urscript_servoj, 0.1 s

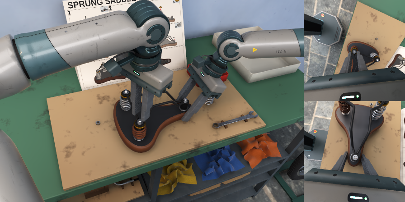R joints 109 45 -113 109 -66 56 -35, 578 -142 34, 0 42 -91, 100 0 0, 54. L joints 107 21 -86 106 108 -95 -155, 520 28 152, 0 0 -100, 88 48 0, 20. Torso joints 590. Base. Camera 109 207 676, 61 -31 -73, -38 -92 8
servoj([1.9024, 0.7814, -1.9657, 1.9004, -1.1500, 0.9804, -0.6164]) # right
rq_move(147) # right
servoj([1.8759, 0.3609, -1.4985, 1.8430, 1.8924, -1.6660, -2.7015]) # left
rq_move(216) # left
set_torso([0.590])
set_base([0.000, 0.000, 0.0000])

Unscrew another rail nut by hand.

servoj([1.9022, 0.7815, -1.9657, 1.9001, -1.1496, 0.9793, -0.6145]) # right
rq_move(167) # right
servoj([1.8666, 0.3623, -1.5049, 1.8483, 1.8827, -1.6592, -2.6917]) # left
